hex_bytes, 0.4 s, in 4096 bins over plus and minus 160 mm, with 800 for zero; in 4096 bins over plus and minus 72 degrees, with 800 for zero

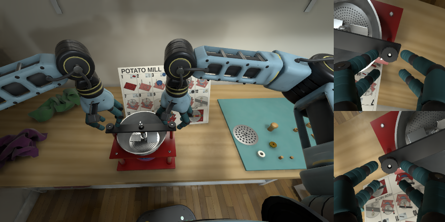R 25 362 271, -1 100 2, -93 -1 36, 33, tips 18 -25 131, 19 25 131, -19 24 131, -19 -24 131. L -196 361 265, 0 100 0, -96 0 -26, 33, tips 19 25 131, 19 -24 131, -19 -24 131, -19 24 131. Base. Camera 1410, 0 76 65, 100 0 0

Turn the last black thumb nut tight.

7FB802801801801814DFE80087180080079E8018007A580080085B7FD8078097F8800802811DF780079780080085B80180086A7FF80079F7FF800800800
